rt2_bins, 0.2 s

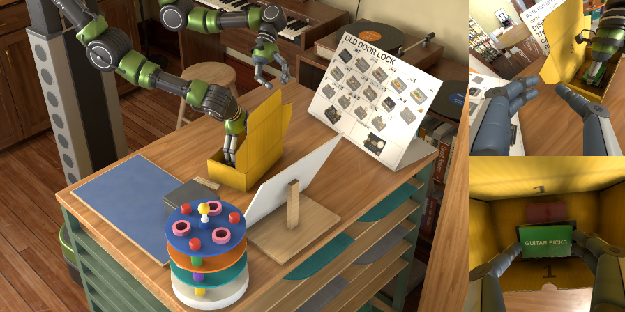R 627 40 46, 14 1 -99, 12 -99 0, 76, tips 0 -48 145, 12 46 147, -12 44 146. L 613 233 206, 76 -50 -42, -65 -62 -43, 26, tips 0 22 145, 12 -21 147, -12 -21 147. Base. Camera 1597 -1097 1160, -53 60 -60, 77 64 -4

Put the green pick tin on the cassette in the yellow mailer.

0 128 128 128 128 128 128 95 128 123 128 128 132 128 128 132 128 128 128 128 128 128 128 202 128 128 128 128 128 128 128 128 128 128 128 128
